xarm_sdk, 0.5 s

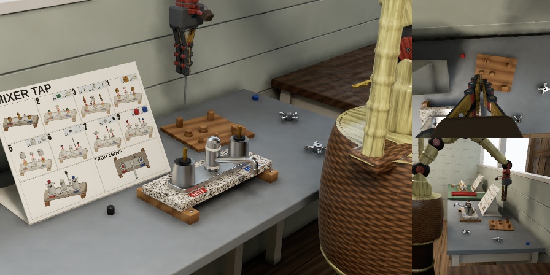R 685 150 214, 1 0 -100, 18 -98 0, 4. Base. Camera -808 1242 810, 72 -57 -40, -60 -80 4
arm.set_servo_cartesian([684.6, 149.7, 213.5, 179.7, -0.5, 10.2])
arm.set_gripper_position(28)
base.move(0.0, 0.0, 0.0)

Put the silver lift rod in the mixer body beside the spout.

arm.set_servo_cartesian([569.9, 193.8, 219.8, 179.9, 0.1, 10.2])
arm.set_gripper_position(0)
base.move(0.0, 0.2, 0.0)
